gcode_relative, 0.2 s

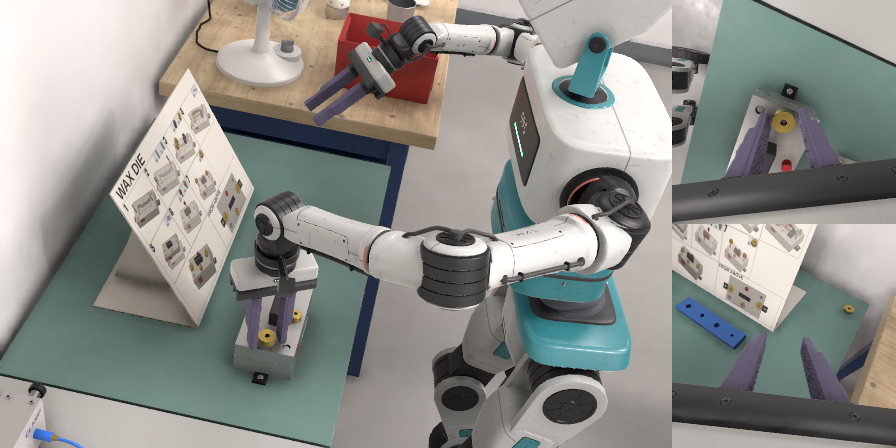R 486 -315 176, 72 26 -64, 34 -94 0, 48. L 527 239 79, 0 0 -100, 92 39 0, 39. Base. Camera 513 1241 1150, -5 -77 -63, -99 -3 13

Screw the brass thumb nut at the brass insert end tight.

T2 G91 G1 X0.0 Y-0.1 Z0.5 A0.0 B-0.1 C0.4 S0.2
